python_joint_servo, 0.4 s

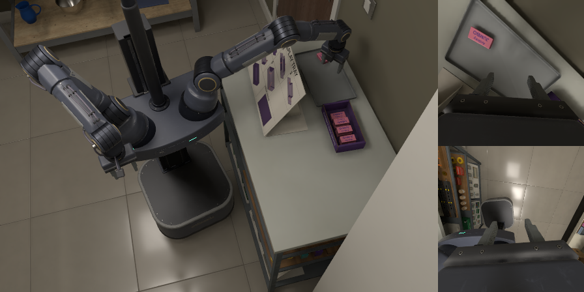R joints -9 -5 2 117 -20 73 18, 317 -226 283, 0 0 -100, 0 -100 0, 60. L joints 63 39 -35 64 20 59 19, 126 758 94, -5 5 -100, 93 37 -3, 74. Torso joints 580. Base. Camera 1081 -146 1545, -48 17 -86, 43 90 -6
right.servo_j([-0.162, -0.081, 0.038, 2.036, -0.354, 1.279, 0.318])
right.gripper.move(0.060)
left.servo_j([1.092, 0.687, -0.614, 1.120, 0.349, 1.038, 0.323])
left.gripper.move(0.074)
torso.move(0.580)
base.move(0.000, 0.000, 0.000)

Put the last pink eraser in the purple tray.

right.servo_j([-0.162, -0.081, 0.038, 2.037, -0.355, 1.279, 0.319])
left.servo_j([1.374, 0.759, -0.491, 0.907, 0.387, 1.179, -0.115])
